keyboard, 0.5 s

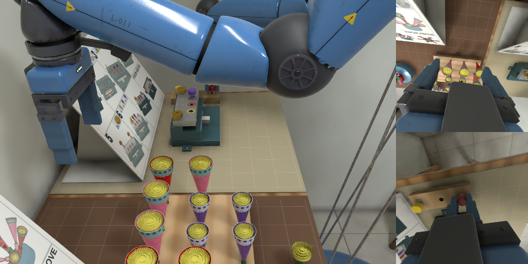R 16 509 1034, 0 100 0, 100 0 -5, 20. L -196 303 470, 0 100 0, 12 0 99, 94. Base. Camera 1343, -3 55 84, 100 5 0

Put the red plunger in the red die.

R> a1 r31 s3 x20
